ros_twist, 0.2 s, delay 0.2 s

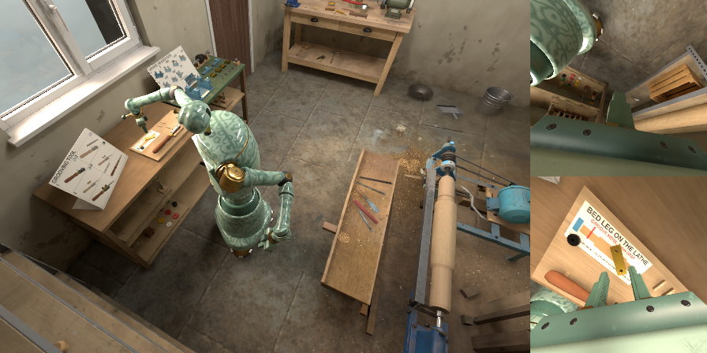R 402 -631 858, -1 1 -100, 2 -100 -1, 35. L 67 456 747, 45 -25 -86, 51 86 1, 0. Base. Camera 294 927 2059, -29 -53 -80, -88 48 0

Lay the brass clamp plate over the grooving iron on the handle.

right_twist: {linear: {x: -0.005, y: -0.002, z: -0.120}, angular: {x: 0.00, y: 0.01, z: -0.05}}
right_gripper: {position: 0.035}
left_twist: {linear: {x: 0.000, y: 0.000, z: 0.000}, angular: {x: 0.00, y: 0.00, z: 0.00}}
left_gripper: {position: 0.000}
cmd_vel: {linear: {x: 0.000, y: 0.000}, angular: {z: 0.00}}
